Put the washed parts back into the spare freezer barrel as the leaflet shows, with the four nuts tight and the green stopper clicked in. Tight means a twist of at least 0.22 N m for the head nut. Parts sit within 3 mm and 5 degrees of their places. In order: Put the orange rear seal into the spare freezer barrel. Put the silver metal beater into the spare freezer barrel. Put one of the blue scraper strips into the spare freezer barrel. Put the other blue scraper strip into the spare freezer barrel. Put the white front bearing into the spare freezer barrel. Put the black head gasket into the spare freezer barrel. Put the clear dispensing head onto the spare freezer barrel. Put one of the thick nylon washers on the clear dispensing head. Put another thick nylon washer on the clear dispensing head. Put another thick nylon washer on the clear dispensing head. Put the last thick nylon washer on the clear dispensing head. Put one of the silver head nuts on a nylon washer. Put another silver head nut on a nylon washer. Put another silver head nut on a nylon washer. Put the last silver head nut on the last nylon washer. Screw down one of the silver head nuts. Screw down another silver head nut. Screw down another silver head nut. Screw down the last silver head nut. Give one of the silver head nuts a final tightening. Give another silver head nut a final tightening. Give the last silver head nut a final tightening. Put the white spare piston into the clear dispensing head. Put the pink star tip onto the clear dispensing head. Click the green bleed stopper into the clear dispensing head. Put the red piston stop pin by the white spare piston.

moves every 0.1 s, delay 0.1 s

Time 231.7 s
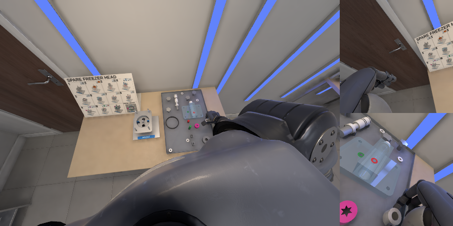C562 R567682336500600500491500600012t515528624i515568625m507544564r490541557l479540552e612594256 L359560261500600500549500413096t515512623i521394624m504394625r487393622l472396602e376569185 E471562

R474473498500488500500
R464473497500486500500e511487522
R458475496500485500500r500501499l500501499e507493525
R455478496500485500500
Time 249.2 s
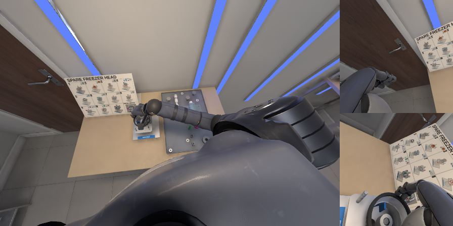C562 R457658325498600501408498539094t515492624i524601625m506601625r490543556l478542551e558619301 L359561261500600500549500413096t515512623i521394624m504394625r487393622l472396602e376569185 E471562

hold
hold
hold
hold
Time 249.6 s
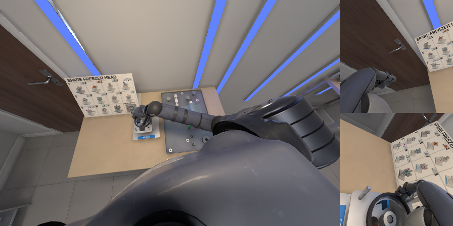C562 R457658325498600501408497539094t515492624i524601625m506601625r490543556l478542551e559620300 L359561261500600500549500413096t515512623i521394624m504394625r487393622l472396602e376569185 E471562

R501501500
R501502500500500499500
R500503500
R499504500t502515503i498489502
R500504500
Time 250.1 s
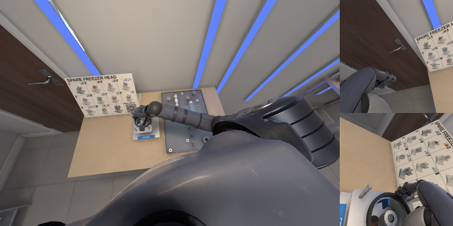C562 R457660325499600501408498539094t515492624i524600625m506601626r490543556l478542551e559620300 L359561261500600500549500413096t515512623i521394624m504394625r487393622l472396602e376569185 E471562

R501504499
hold
R500501500
Rt500515502m501495500
hold
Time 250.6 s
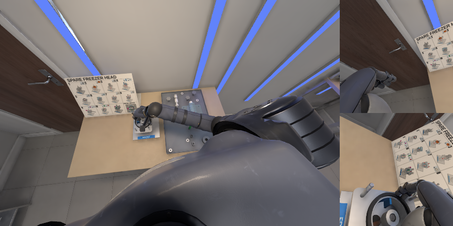C562 R457661325498600501408498539094t516492624i523600625m506601625r490543556l478542551e559620300 L359561261500600500549500413096t515512623i521394624m504394625r487393622l472396602e376569185 E471562

Rt499511502i499492501m501497500
Rt500504501i500497500m500499500
Rt500499500i500501500m500501500
Rt501498500i500503500m500502500
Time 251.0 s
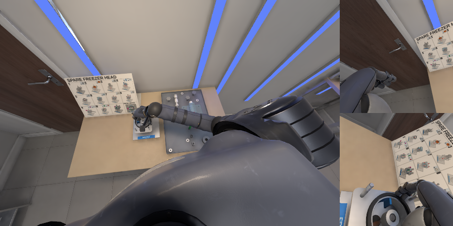C562 R457661325498600501408498539096t515490623i524601624m506601625r490543556l478542551e559620300 L359561261500600500549500413096t515512623i521394624m504394625r487393622l472396602e376569185 E471562

Rt501498499i500504500m500504500
Rt501497499i500504499
Rt500498499i500503499m500504500r500500503l500499504
Rm500503500r500499504l500499503
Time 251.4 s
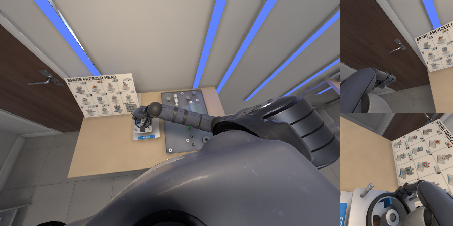C562 R457661325499600501408498539096t516487623i524606624m506605625r490543556l478541551e559620300 L359561261500600500549500413096t515512623i521394624m504394625r487393622l472396602e376569185 E471562

Rt499500500m500503500r500498507l501498506
Rr500499504l501499503
Rr500501504
Ri500499500m500499500r500500502l500500502
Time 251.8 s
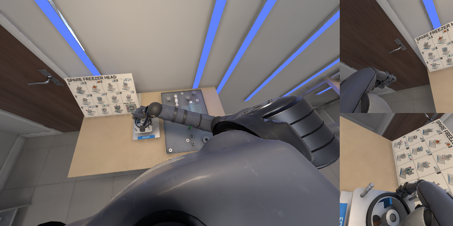C562 R457661325499600501408498539096t515487623i524606624m506608625r490542563l479540556e559620300 L359561261500600500549500413096t515512623i521394624m504394625r487393622l472396602e376569185 E471562

Rr500500502
hold
Rr500499501l500500502
Rr500499501
Rr500499501l501500501
Rr500500501
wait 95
R500488500
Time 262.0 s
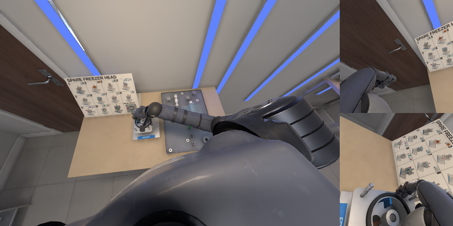C562 R457660325499600501408498539096t515487623i524605624m506607625r490540566l479539559e559620300 L359561261500600500549500413096t515512623i521394624m504394625r487393622l472396602e376569185 E471562

R502476500t500510502i500492502m500495500
R510468504500499500500t500518502i500482502m500488500
R521466508499498500500m500488500
R534473512499497500500t500512500i500488500m500488500
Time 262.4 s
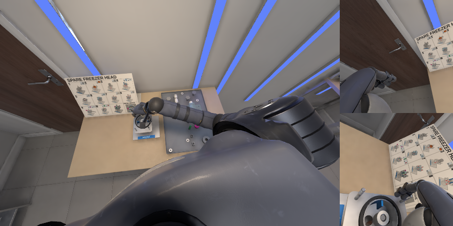C562 R464646327498600501407498538073t515504625i524589626m506595625r490540566l479539559e563617304 L359561261500600500549500413096t515512623i521394624m504394625r487393622l472396602e376569185 E471562

R543484516500496499500t500504500i500496500m500488500
R548493517500496499500t500505500i500496500m500490500
R549498517500495500500t500504500i500497500m500495500
R549502517499494500500t500503500i500499500m500501500
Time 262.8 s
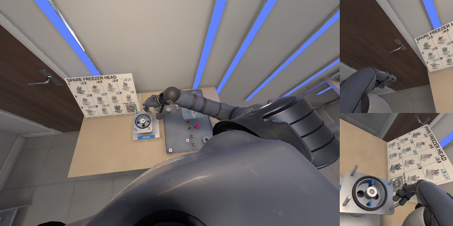C562 R482644333499600501405498532061t515509625i524584626m506585625r490540566l479539559e582608308 L359561261500600500549500413096t515512623i521394624m504394625r487393622l472396602e376569185 E471562

R548504518499494500500t500507500i500498500m500498500r500500499l500500499
R548507518500494500500t500501500i500499500m500499500r500499500l500499500
R548509517500493499500t500505500i500497500m500496500r500500499l500500499
R547511517500493499500t500497500i501500500m500499500r500500501l500500501
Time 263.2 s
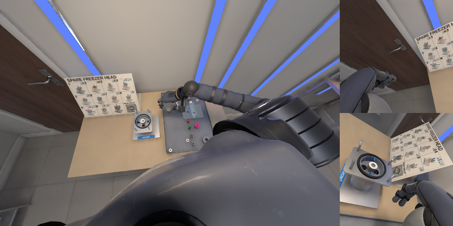C562 R505647342499600501402499521054t515513625i524582626m506583625r490540565l479539559e601592309 L359561261500600500549500413096t515512623i521394624m504394625r487393622l472396602e376569185 E471562

R547513518499492500500t500498500i500501500
R547515517499491500500i500501500
R545517517500491500500
R544520516500490499500
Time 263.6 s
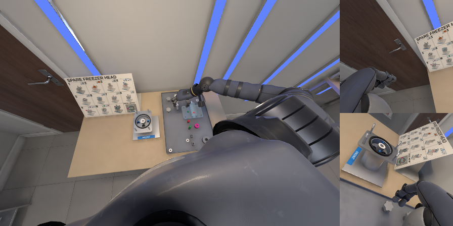C562 R526654350499600500400499508057t515511625i524583626m506583625r490540566l479539560e611578310 L359561261500600500549500413096t515512623i521394624m504394625r487393622l472396602e376569185 E471562

R543523515500490499500
R539528514500489500500
R533531512500489500500
R522531507500491499500
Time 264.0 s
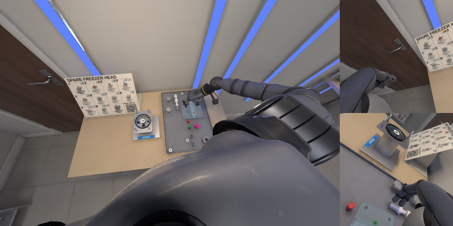C562 R540665355499600500400499494057t515511625i524583626m506583625r490540566l479539560e611580308 L359561261500600500549500413096t515512623i521394624m504394625r487393622l472396602e376569185 E471562

R511527504500493499500
R503516501
hold
R500500500
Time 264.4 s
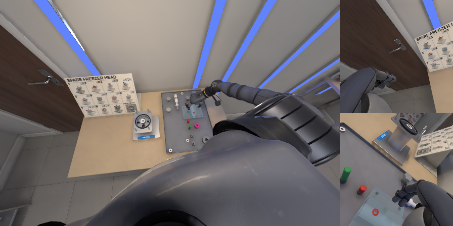C562 R543672356500600500401500488057t515511625i524583626m506583625r490540566l479539560e608586307 L359561261500600500549500413096t515512623i521394624m504394625r487393622l472396602e376569184 E471562

hold
R501501500
R500507500
R499514500
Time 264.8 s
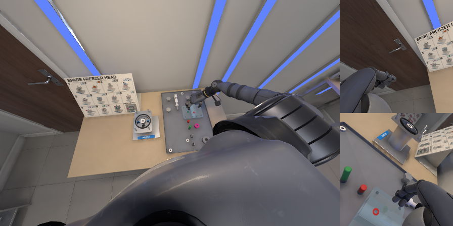C562 R543673356500600500401500488057t515511625i524583626m506583625r490540566l479539560e607586307 L359561261500600500549500413096t515512623i521394624m504394625r487393622l472396602e376569185 E471562

R499518500
R500519500
R500517500t501507500i500497500m500497500r500500499l500500499
R499512500t500502500i500498500m500498500r499500500
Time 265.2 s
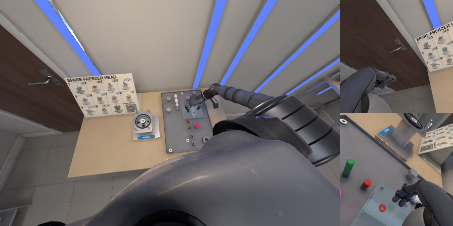C562 R543682356500600500401500488053t515513625i524582626m506582625r490540566l478539560e603592307 L359561261500600500549500413096t515512623i521394624m504394625r487393622l472396602e376569185 E471562

R500506500t501509499i500495499m500495499r500500499
Rt500498500i500499500m500499500r500500501
Rl501500500
Rt499502500i500496500m500497500
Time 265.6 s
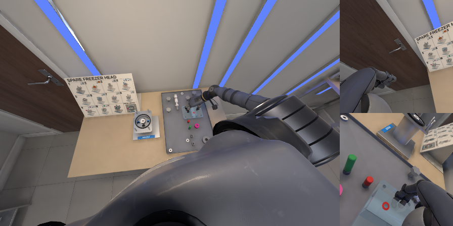C562 R543683356500600500401500488051t515514625i524580625m506580625r490540566l479539559e602593307 L359561261500600500549500413096t515512623i521394624m504394625r487393622l472396602e376569185 E471562

Rt500511500i500488500m500488500
Rt500512500i500488500
Rt500504500i500496500m500496500
Rt501511498i499498499m500499499r500500498
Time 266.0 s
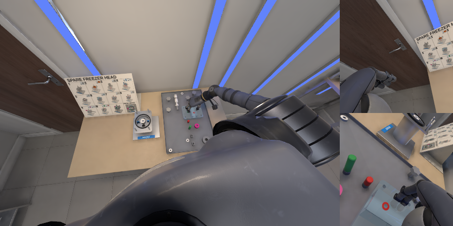C562 R543683356500600500401500488039t515519625i524573626m506573625r490540566l479539559e602593307 L359561261500600500549500413096t515512623i521394624m504394625r487393622l472396602e376569185 E471562

Rt502527492i498490497m500492496r500500497l500500498
Rt504540484i498482494m500484493
Ri498481494m499483493r500500497l501500497
Rt504540484i498477493m499479492r500500497
Ri498477494r500500497l501500498
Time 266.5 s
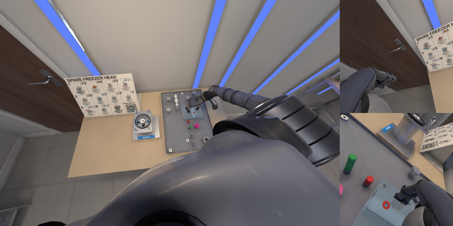C562 R543683356500600500401500488035t515522624i523573625m506573625r490540563l479539556e602593306 L359561261500600500549500413096t515512623i521394624m504394625r487393622l472396602e376569184 E471562

Rr500500497l500500498
Ri498478494m500480493r500500497l500500498
hold
R500499500r500501497l500501498
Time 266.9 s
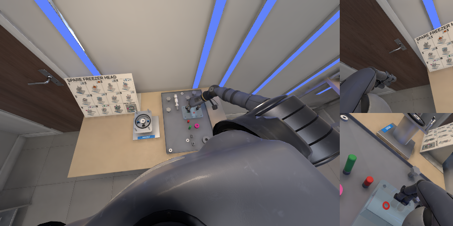C562 R543683356500600500401500488035t515522624i524572625m507572625r490540559l479539554e602593307 L359561261500600500549500413096t515512623i521394624m504394625r487393622l472396602e376569185 E471562

R500494500500499500500
R499486500500498500500
R497476500500495500500r499501499l500501499
R494468498500490500500
